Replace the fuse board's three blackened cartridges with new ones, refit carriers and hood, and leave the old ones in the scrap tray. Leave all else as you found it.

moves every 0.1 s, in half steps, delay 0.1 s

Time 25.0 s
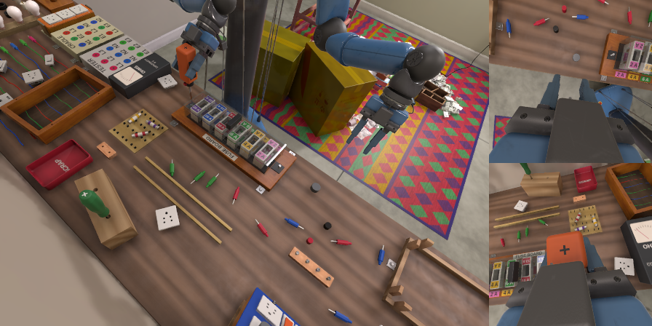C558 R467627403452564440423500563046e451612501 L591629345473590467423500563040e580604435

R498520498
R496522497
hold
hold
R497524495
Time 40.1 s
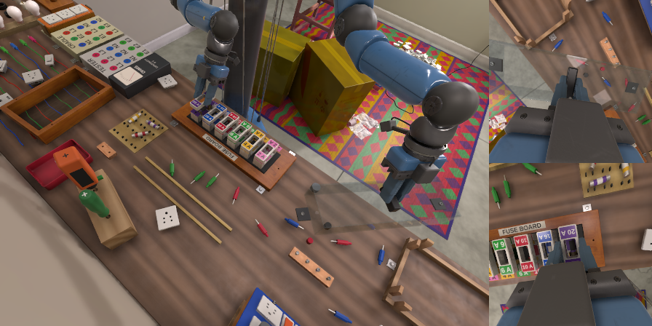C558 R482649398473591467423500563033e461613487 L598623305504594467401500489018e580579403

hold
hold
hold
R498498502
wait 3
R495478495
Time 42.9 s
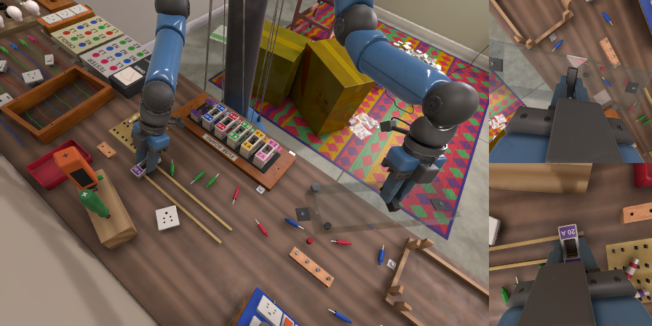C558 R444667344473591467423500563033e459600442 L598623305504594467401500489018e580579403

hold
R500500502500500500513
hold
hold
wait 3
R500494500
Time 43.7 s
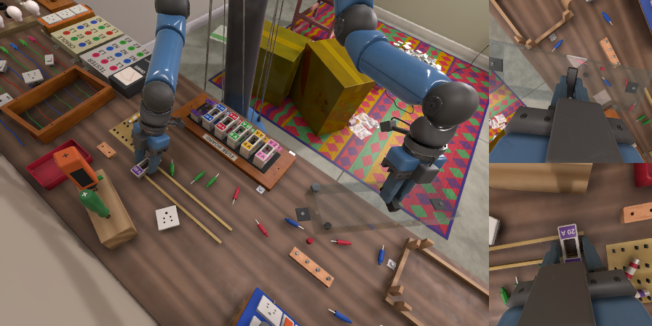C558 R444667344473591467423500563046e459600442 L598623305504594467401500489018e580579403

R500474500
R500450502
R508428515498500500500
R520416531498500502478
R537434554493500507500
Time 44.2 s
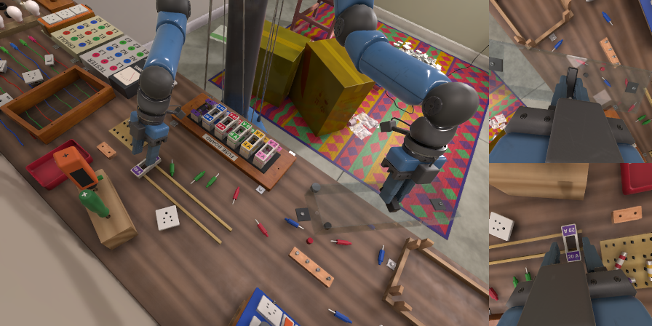C558 R446652347473590466422500563046e460602447 L598623305504594467401500489018e580579403

R550460574488500511500
R557478587486500510500
R559484587486500510500
R558488589488500511500
R559490587488500511500
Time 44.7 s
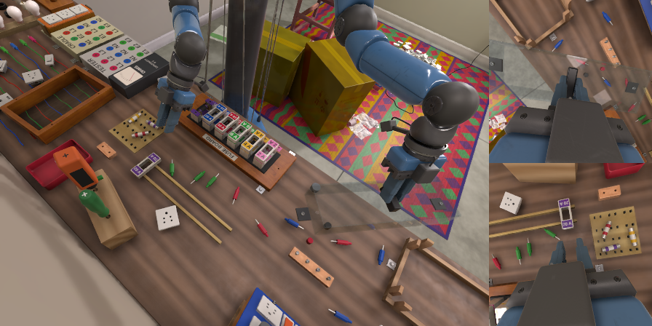C558 R461645369465583456422500563024e463611471 L598623305504594467401500489018e580579403

R559490587488500511500
R559488587488500511500
R559488587486500510500
R557496585487500508500
R543524567491500507500
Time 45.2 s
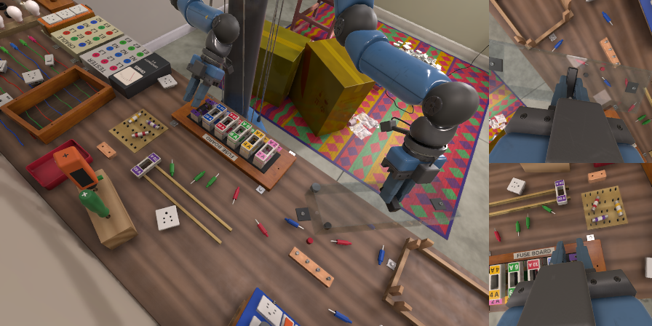C558 R478642392457573447422500563024e459613489 L598623305504594467401500489018e580579403

R528554542495500505500
R513560520
R503552506
R500540502
R500530502
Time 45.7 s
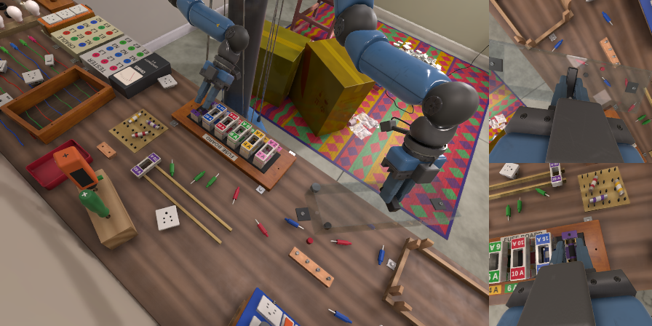C558 R481656398455571445422499563024e457613492 L598623305504594467401500489018e580579403

R500516502
hold
hold
R500498502498500500476
hold
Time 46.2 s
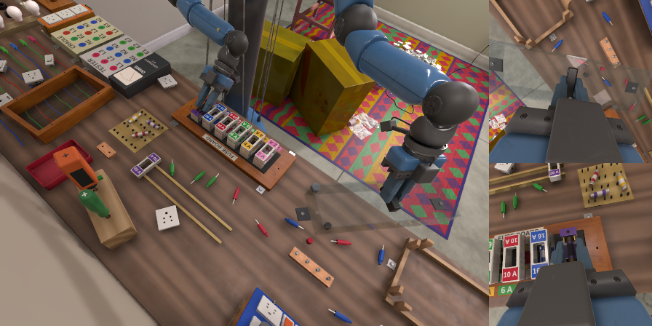C558 R481658398455571445422500563024e457613492 L598623305504594467401500489018e580579403

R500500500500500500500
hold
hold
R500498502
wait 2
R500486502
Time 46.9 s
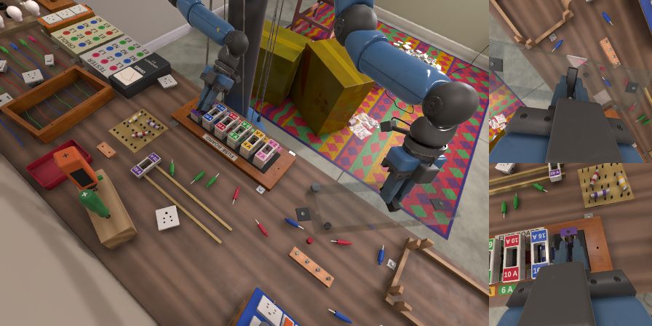C558 R481658398455571445422500563013e457613492 L598623305504594467401500489018e580579403

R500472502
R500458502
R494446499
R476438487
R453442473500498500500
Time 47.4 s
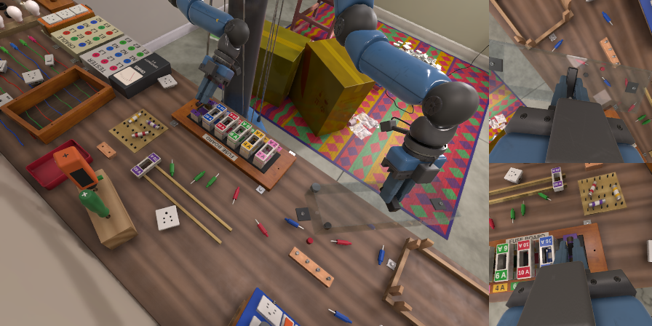C558 R479646397456571445422500563013e457613492 L598623305504594467401500489018e580579403

R431464460500496500500
R414488452500496502500
R408498449498496502500
R408500449498494500500
R410500449500494500500
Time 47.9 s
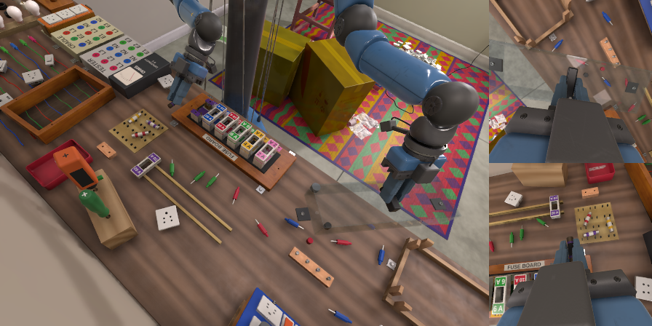C558 R457641384458571443419500559013e458613493 L598623305504594467401500489018e580579403

R410500449500494500500
R410500449
R410500447498496502500
R408502447498494502500
R408502449500494500500
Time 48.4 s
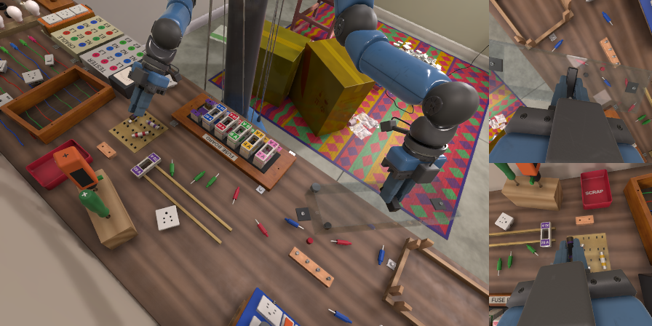C558 R432641370461570441417500555013e458613483 L598623305504594467401500489018e580579403

R410500449500494500500
R410500447
R410500447500496500500
R410500447500494500500
R410506449500494500500
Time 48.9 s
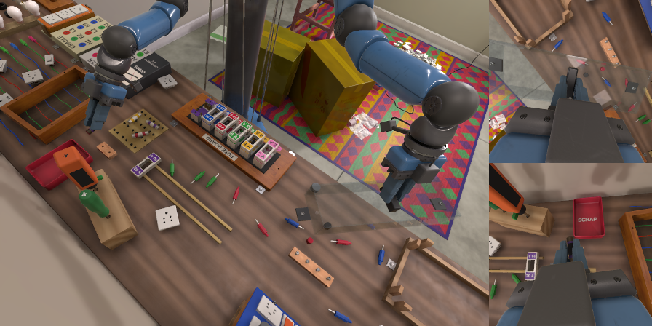C558 R407642355464571439414500551013e452610467 L598623305504594467401500489018e580579403

R414516452500494500500
R435538463
R459556478
R483554490
R496538497
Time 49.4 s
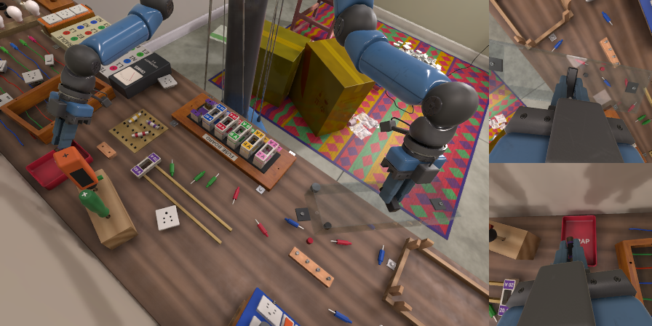C558 R391652346465571438413500549013e444605456 L598623305504594467401500489018e580579403

R502520502
R502506502
hold
hold
R502518498
R505536497
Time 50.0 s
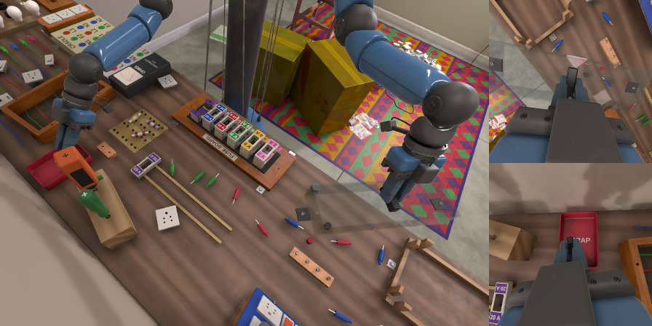C558 R391655346465571438413500549013e444605455 L598623305504594467401500489018e580579403

R502542498
R500540500
R500532500
R500522502500500500510
R500512502500500500508
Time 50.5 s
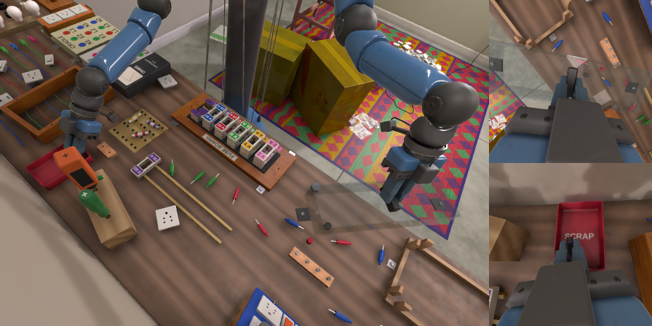C558 R392666346465571438413500549013e443604453 L598623305504594467401500489018e580579403

hold
hold
hold
hold
hold
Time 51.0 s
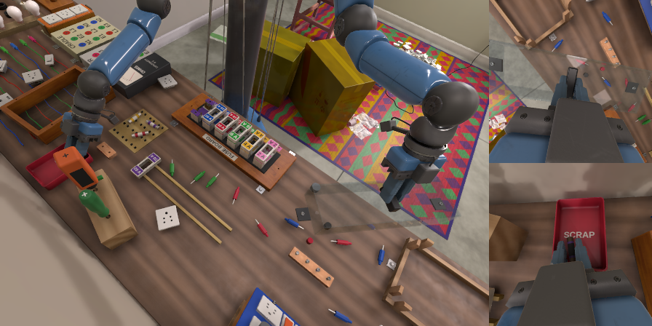C558 R392667346465571438413500549021e443604453 L598623305504594467401500489018e580579403

hold
R500474502
R500446502
R504420503
R507406507500498500500
R514418512500492500500
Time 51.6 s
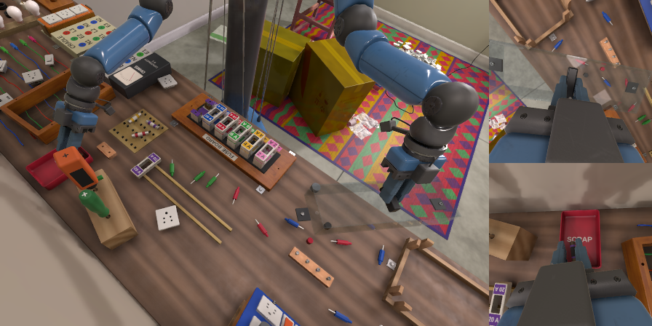C558 R393651346466571438412500548021e444605456 L598623305504594467401500489018e580579403

R524444519500486500500
R528466520502476500500
R531482521504468501500
R535490523504462501500
R539496528504462501500
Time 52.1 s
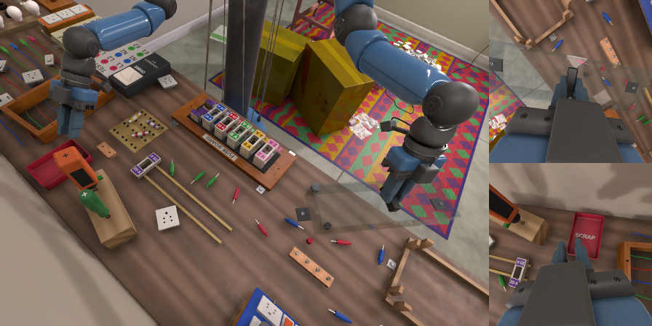C558 R401642352481572433403498525021e446608463 L598623305504594467401500489018e580579403

R540498530502462500500
R544500530502462500500
R544502532504462501500
R544504534504462501500
R544502532504462501500
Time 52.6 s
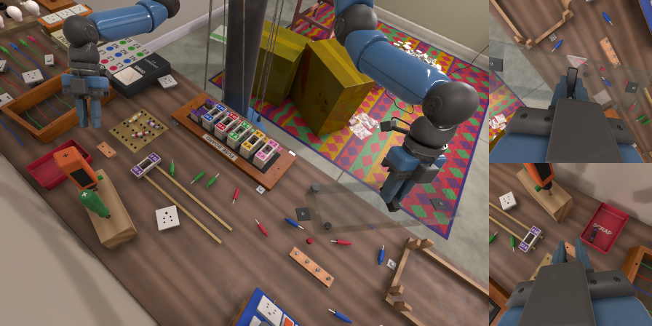C558 R413642360505574433401497489021e448610469 L598623305504594467401500489018e580579403

R544502534504462501500
R544502534504462501500
R544502534504462501500
R543502536504462501500
R543504536504462501500
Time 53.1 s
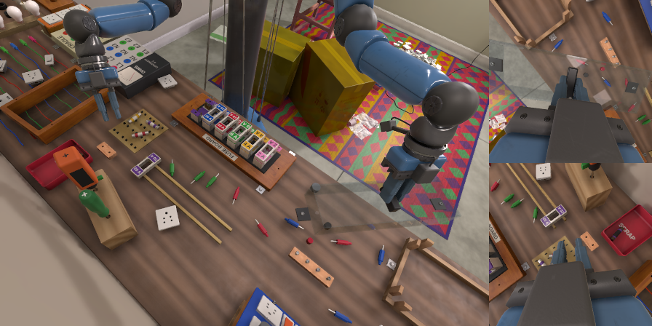C558 R425643369527577442411497455021e449611472 L598623305504594467401500489018e580579403

R543502536504462501500
R541502536504462501500
R539506536504462501500
R536510533504462501500
R532512531504462501500
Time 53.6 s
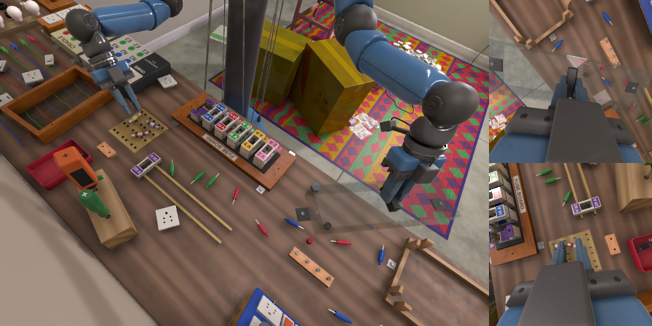C558 R436645379545579458433498426021e449611473 L598623305504594467401500489018e580579403

R529520526504466501500
R525540524504478501500
R522554519502490500500
R512552514
R503540506
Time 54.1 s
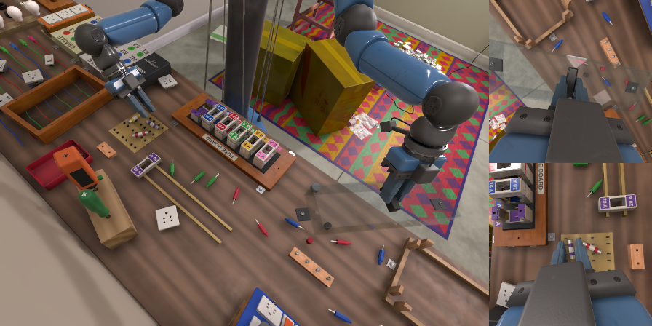C558 R443656384551580469447500415021e450611474 L598623305504594467401500489018e580579403

R500520502
hold
hold
hold
hold
R502514502
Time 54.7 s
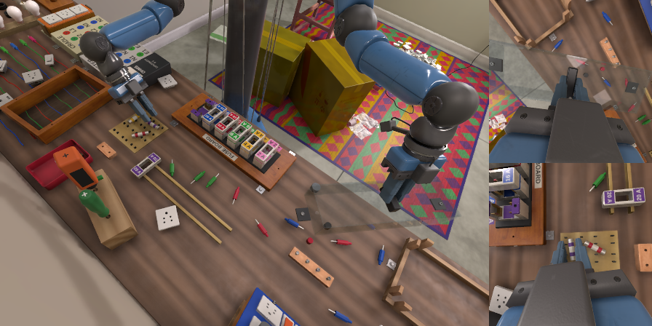C558 R443658384551580468447500415021e450611474 L598623305504594467401500489018e580579403

R504528503
R504530503
R502526502
R500524500
R500520500
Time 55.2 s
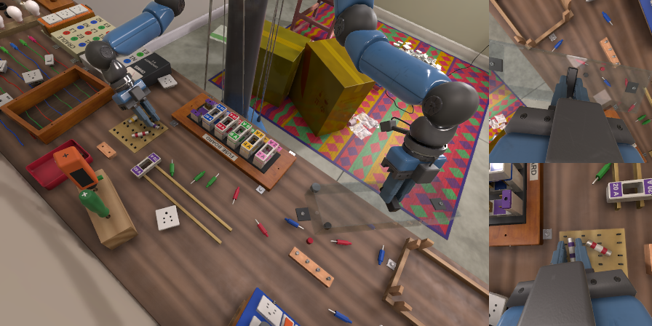C558 R443666385551580468447500415021e450611474 L598623305504594467401500489018e580579403

R500510502
R500502502
hold
R500500502500502500479
hold
hold
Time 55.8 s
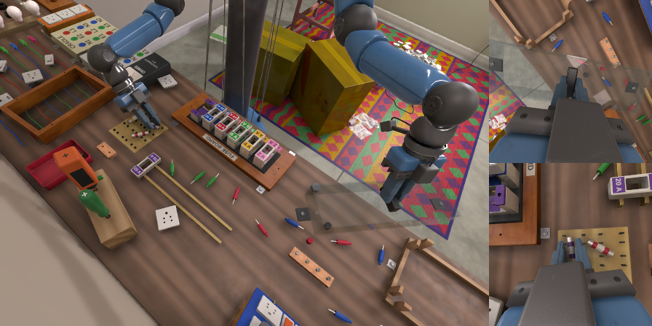C558 R444668385551580468447500416021e450611474 L598623305504594467401500489018e580579403

R500498500
hold
hold
hold
hold
R498474502
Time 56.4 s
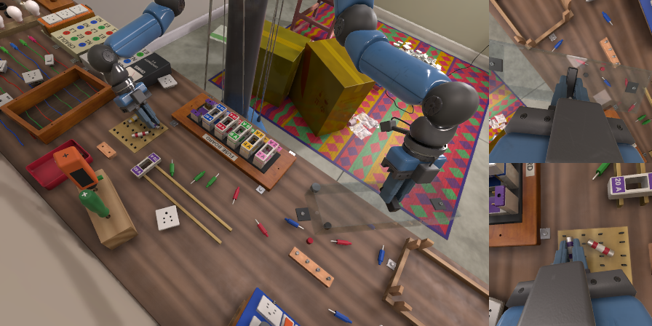C558 R444667384551580468446500416013e450611474 L598623305504594467401500489018e580579403

R500446502
R504422503
R508408503
R515420506500504498500
R523444507500512498500
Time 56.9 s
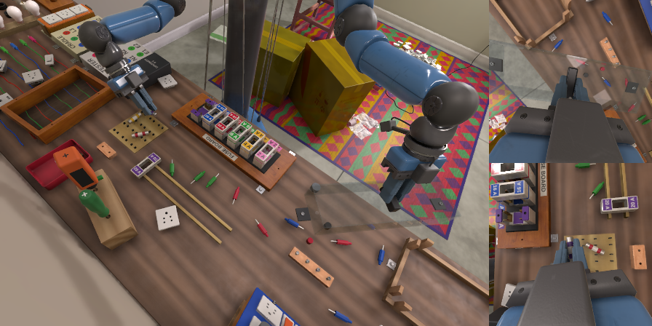C558 R445648385550580467445500416013e451612475 L598623305504594467401500489018e580579403

R523466505500524500500
R522480505500532500500
R520488505498536498500
R522492505498538500500
R523494507500538500500
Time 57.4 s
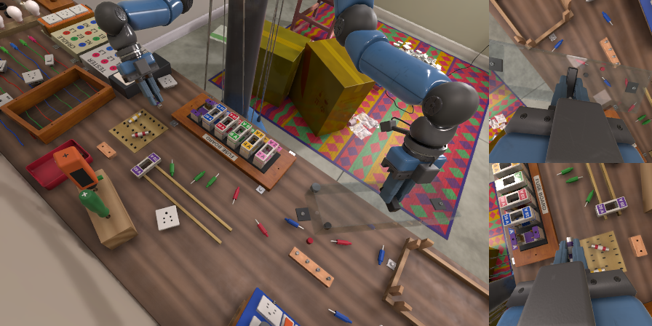C558 R451642386538580454423500436013e457613486 L598623305504594467401500489018e580579403

R525494508500538500500
R527498508498536500500
R529500508498536500500
R529500510500538500500
R527498512500538500500
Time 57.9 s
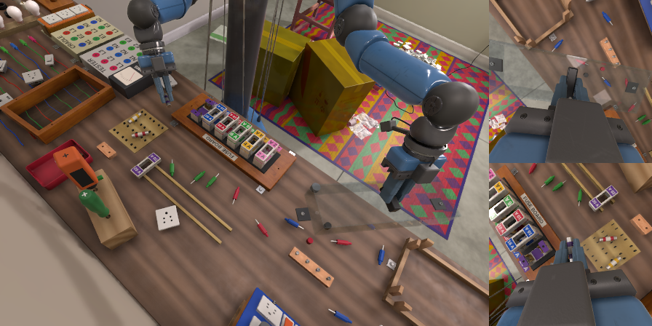C558 R459642388519580443405500467013e460613499 L598623305504594467401500489018e580579403

R527500512500536498500
R529500512500536498500
R529500510500538500500
R529500512500538500500
R529500512500538498500
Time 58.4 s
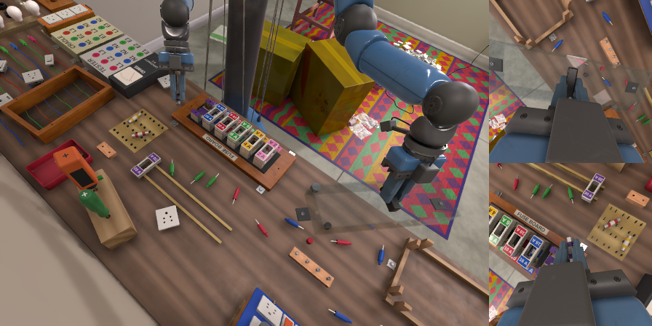C558 R467642391498580440400500502013e457612504 L598623305504594467401500489018e580579403

R528500514500538498500
R528500514500538500500
R528500514500538500500
R527500512500538500500
R526502514500538498500
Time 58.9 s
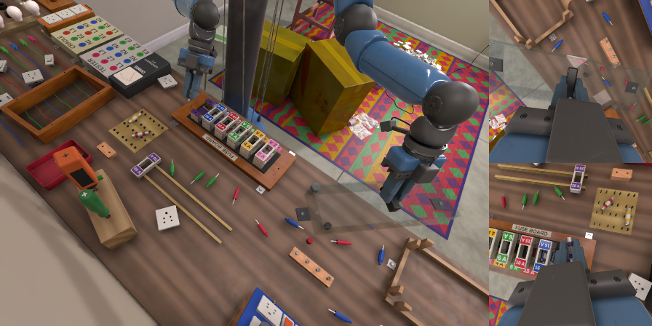C558 R475642394477580444407500537013e455613498 L598623305504594467401500489018e580579403

R524504513500538498500
R520510513500536500500
R521522511500528500500
R519536511500518500500
R511540508
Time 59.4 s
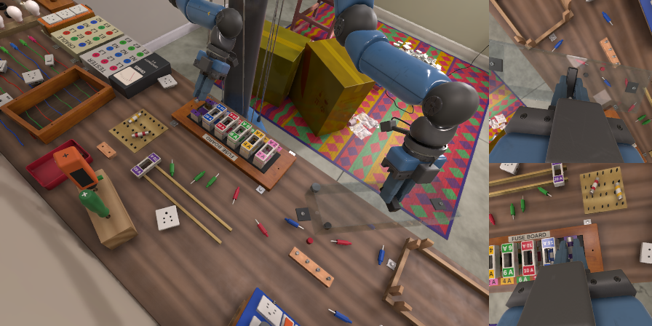C558 R481647397462580453422500562013e458613491 L598623305504594467401500489018e580579403

R504534503500502498500
R502520502
R500506502
hold
hold
hold
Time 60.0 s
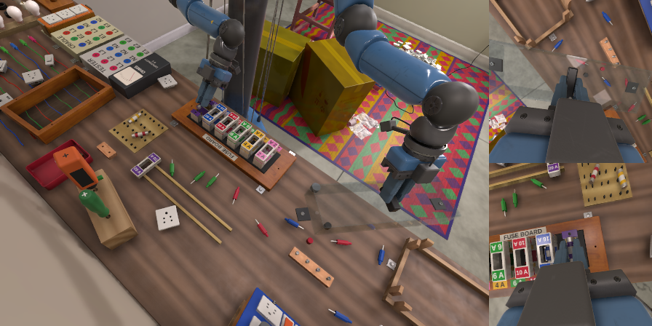C558 R481652398463580453422501563013e458613491 L598623305504594467401500489018e580579403

hold
R500506500500500502500
R498514500
R498516502
R498516502498500500500
R500518502
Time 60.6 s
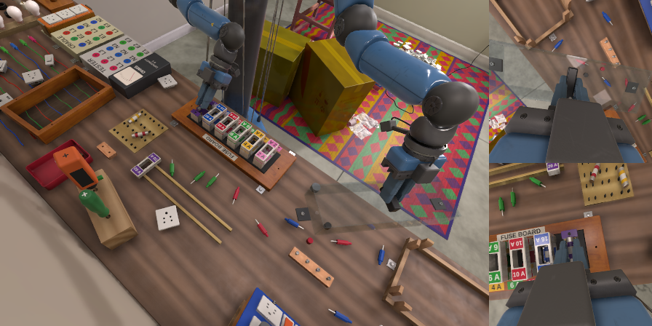C558 R481655398462579453422500563013e458613491 L598623305504594467401500489018e580579403

R498522502
hold
hold
hold
R498514502
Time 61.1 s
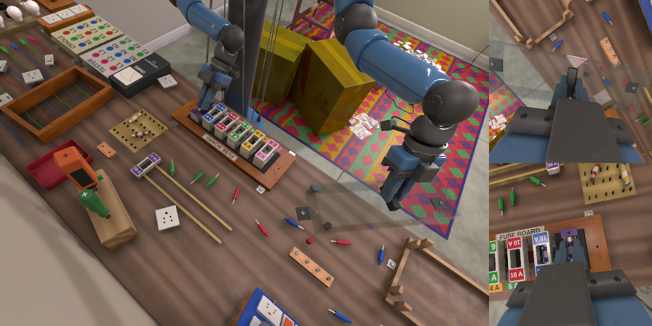C558 R481656398462579452422501563013e458613491 L598623306504594467401500489018e580579403

hold
R498516502
R498522502
R498528502
R498528502
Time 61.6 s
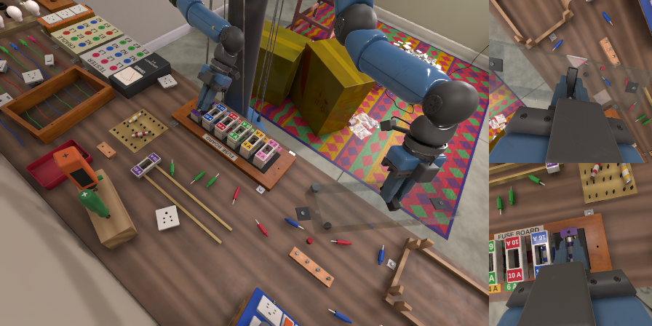C558 R481658398462578451422501563013e458613491 L598623306504594467401500489018e580579403

R498524502
R496524501
R498520502
R498512502
R498506502
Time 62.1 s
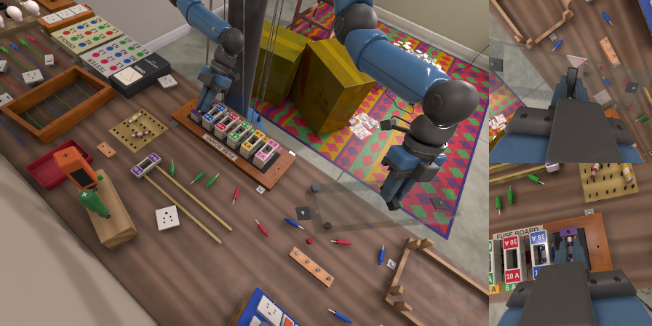C558 R481658398461578451422501563013e458613491 L598623306504594467401500489018e580579403

R498500502
R500498502
hold
hold
R500498502502500500510
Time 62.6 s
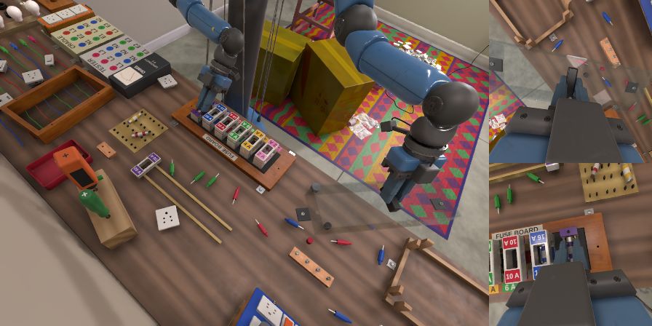C558 R481658398462579452422500563013e458613491 L598623305504594467401500489018e580579403

hold
hold
hold
hold
hold
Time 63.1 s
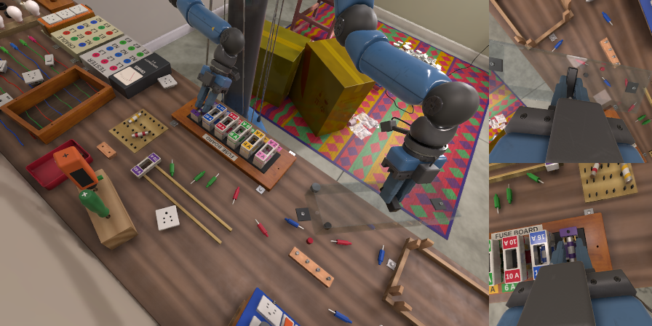C558 R481658398461579453422500563023e458613491 L598623305504594467401500489018e580579403

R500488500
R500466500
R495442493
R488424482500500498500
R473436462503500496526
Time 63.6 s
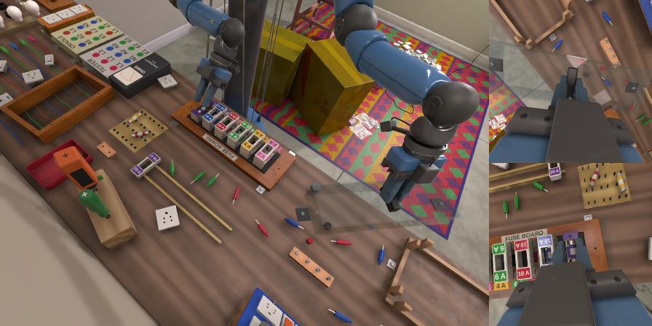C558 R480646396462580453422500563023e459613489 L598623305504594467401500489018e580579403

R454472437507500495500
R445498420509500495500
R441508415507500495500
R441510415507500495500
R441510417507500495500
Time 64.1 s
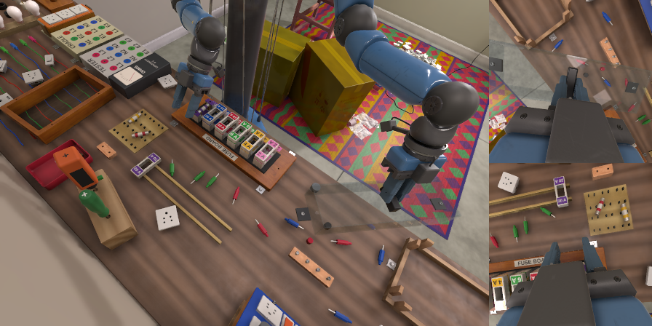C558 R466644375466585459422500563049e463612474 L598623305504594467401500489018e580579403

R443508417507500493500
R443508417507500493500
R441510415507500495500
R443514415507500495500
R451528429507500495500
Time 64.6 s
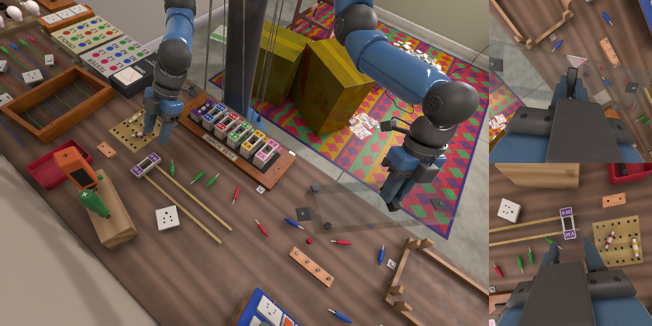C558 R450647352471589465422500563049e461605452 L598623305504594467401500489018e580579403

R465550449505500497500
R478556471502500498500
R491546489
R500528500
hold
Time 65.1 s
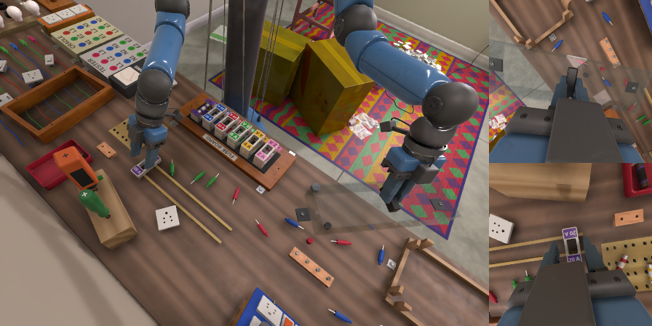C558 R444659344473591467422500563049e459600443 L598623305504594467401500489018e580579403

R502502502
hold
hold
hold
R500516502
R498530502
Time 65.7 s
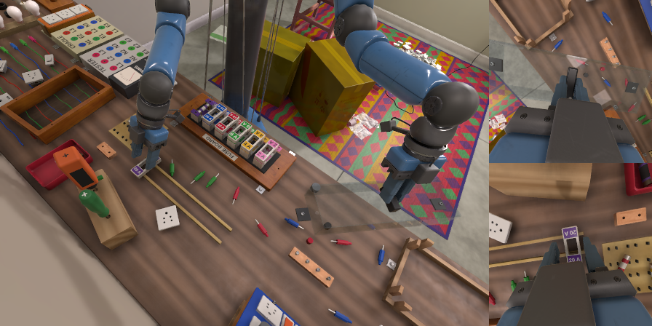C558 R444661344473591467422500563049e459600443 L598623305504594467401500489018e580579403

R498534502
R500528502
R500516502
hold
hold
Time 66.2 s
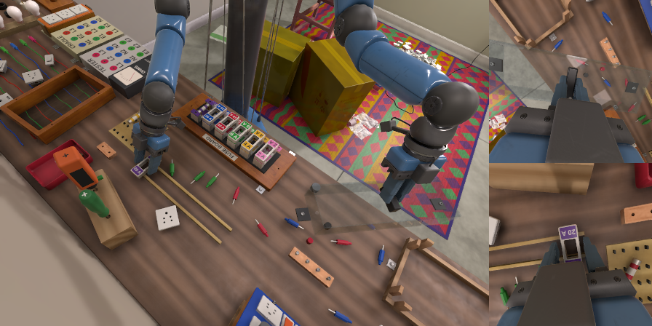C558 R444667344473591467422500563049e459599442 L598623305504594467401500489018e580579403

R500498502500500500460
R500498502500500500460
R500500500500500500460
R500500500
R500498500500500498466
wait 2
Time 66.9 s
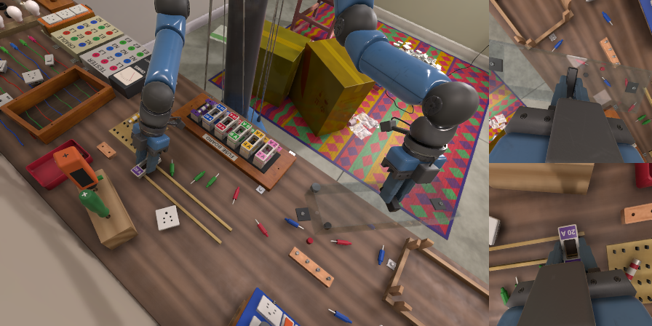C558 R444667344474591467422500563033e459599442 L598623305504594467401500489018e580579403

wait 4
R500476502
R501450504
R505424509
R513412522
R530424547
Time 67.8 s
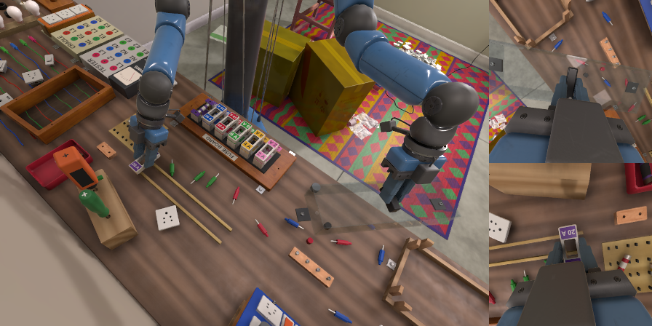C558 R445655345474591467422500563034e459601445 L598623305504594467401500489018e580579403

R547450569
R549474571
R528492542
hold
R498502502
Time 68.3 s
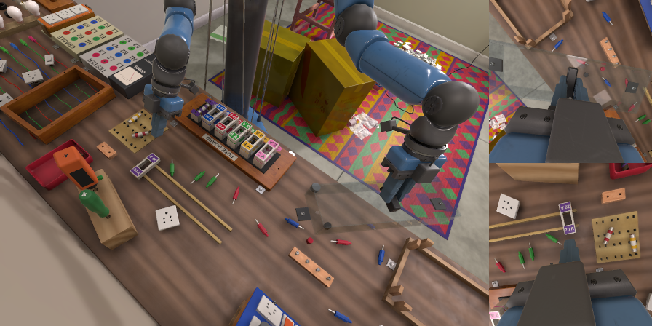C558 R454645358474591467422500563000e462606456 L598623306504594467401500489018e580579403

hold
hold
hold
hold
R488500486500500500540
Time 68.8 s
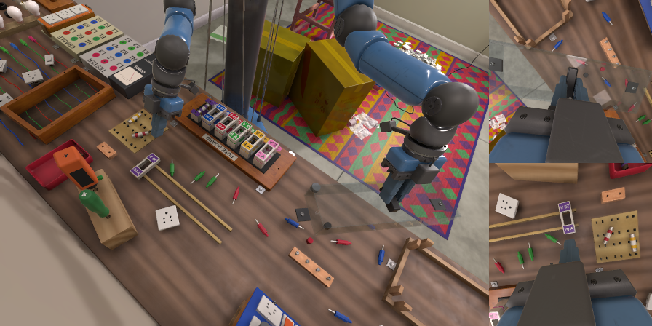C558 R454645358474591467422500563000e462606456 L598623305504594467401500489018e580579403

R474504466500498500540
R463514446498496500540
R456526439498496500540
R464542451500498500540
R476552468500500500533
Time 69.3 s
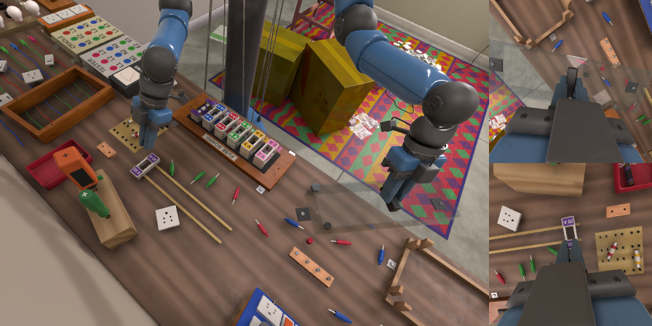C558 R445650346474591467421500561022e459601445 L598623305504594467401500489018e580579403

R489546488
R496532497
R500516502
hold
hold
